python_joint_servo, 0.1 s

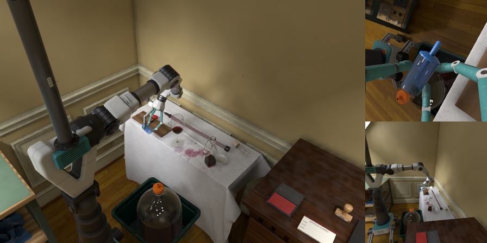R joints 28 103 -90 70 -18 68 -148, 222 -639 787, 9 54 -84, -19 -82 -55, 40, tips 0 -32 199, 20 12 198, -20 12 198. Torso joints 336. Base. Camera -787 329 1992, 47 -61 -64, -79 -62 2
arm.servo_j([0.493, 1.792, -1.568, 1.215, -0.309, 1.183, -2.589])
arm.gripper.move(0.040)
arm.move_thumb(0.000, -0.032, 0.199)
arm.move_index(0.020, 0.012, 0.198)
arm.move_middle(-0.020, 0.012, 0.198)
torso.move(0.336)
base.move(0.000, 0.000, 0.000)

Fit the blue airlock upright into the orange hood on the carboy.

arm.servo_j([0.478, 1.661, -1.577, 1.040, -0.257, 1.423, -2.617])
arm.gripper.move(0.025)
arm.move_thumb(0.000, -0.014, 0.195)
arm.move_index(0.014, -0.002, 0.195)
arm.move_middle(-0.016, -0.001, 0.196)
